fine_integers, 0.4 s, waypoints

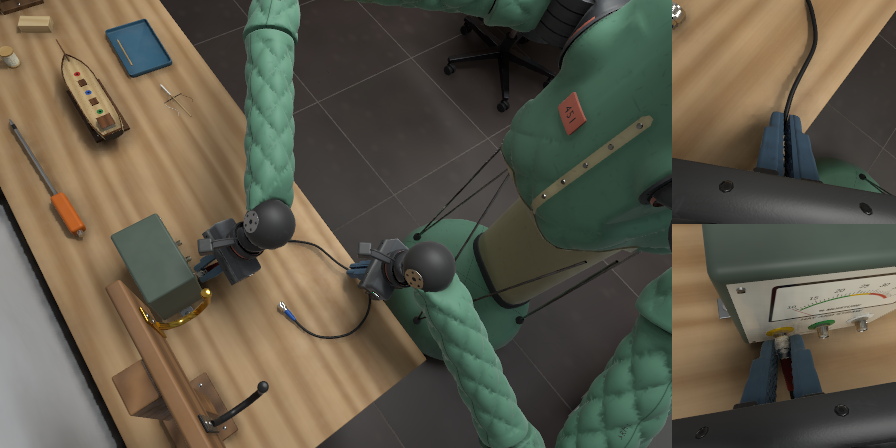R 841 3 39, 64 0 -77, 32 -91 26, 14. L 546 67 37, 39 -36 -85, -68 -73 0, 4. Camera 764 326 897, -22 -39 -90, -96 26 12
84124,263,3925,27615,6063,10018,1400,54559,6681,3737,26485,-10365,7559,383

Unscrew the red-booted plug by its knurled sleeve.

83967,529,3797,20824,7468,9148,0,54551,6680,3744,26475,-10367,7557,0
